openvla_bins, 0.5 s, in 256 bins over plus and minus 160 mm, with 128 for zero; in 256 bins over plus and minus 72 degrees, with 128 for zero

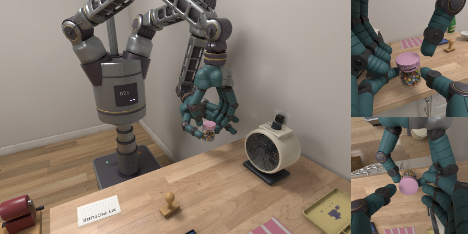R 148 7 864, 0 89 45, 93 -16 32, 68, tips 0 -50 232, 37 47 235, 0 47 235, -37 47 235. L 144 64 903, 28 62 -73, -96 23 -16, 51, tips 0 42 231, 37 -125 232, 0 -37 233, -37 -124 232. Camera 567, 0 -89 -45

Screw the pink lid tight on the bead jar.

127 129 128 129 40 83 86 128 128 128 128 128 128 128 128 128 128 128 128 128 128 128 128 128 128 47 128 128 128 128 128 128 128 128 128 128 128 128
